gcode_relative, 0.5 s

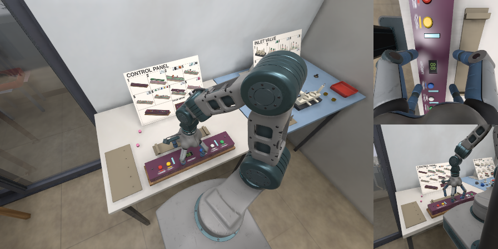R 347 -19 85, 0 0 -100, 73 -69 1, 112, tips 0 -66 157, 65 0 157, 0 65 157, -65 0 158. Base. Head -23 52. Camera 7 133 759, 56 -23 -79, -39 -92 0

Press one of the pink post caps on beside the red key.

G91 G1 X68.3 Y91.6 Z3.1 A0.0 B0.0 C0.0 S95.9
M100 (index) -18.0 0.0 0.1
M100 (middle) 0.0 -17.8 0.1
M100 (ring) 17.5 0.0 0.0
